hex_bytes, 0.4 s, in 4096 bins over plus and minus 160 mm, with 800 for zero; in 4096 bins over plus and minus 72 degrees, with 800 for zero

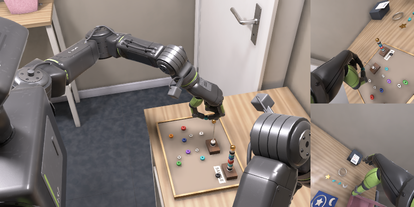R 250 548 338, 0 100 0, 99 0 17, 96, tips 15 -12 123, 21 106 124, 4 106 125, -13 107 122, -28 104 102. L 115 727 719, 0 100 0, -99 0 16, 3, tips 18 -31 106, 19 -55 108, 6 -45 64, -10 -42 57, -22 -42 52. Base. Camera 853, -4 67 74, 100 5 0

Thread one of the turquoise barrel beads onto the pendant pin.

8008008008008008000008008008008008008008008008008008008008008008008826EC75C807806822FE8800800800800800800800800800800800800800800800800800800
